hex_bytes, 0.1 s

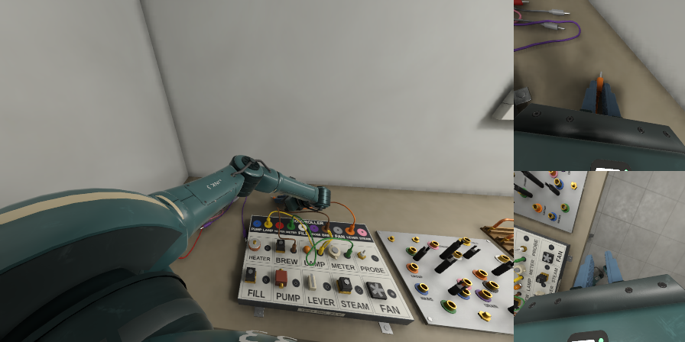R 381 349 9, 23 97 12, 44 1 -90, 22. L 94 520 544, -58 58 57, 70 0 71, 12. Base. Head 40 34. Camera 536, 0 56 83, 100 0 0

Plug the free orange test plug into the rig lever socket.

800800800800800800CD8800800800800800800FFF800800800800800
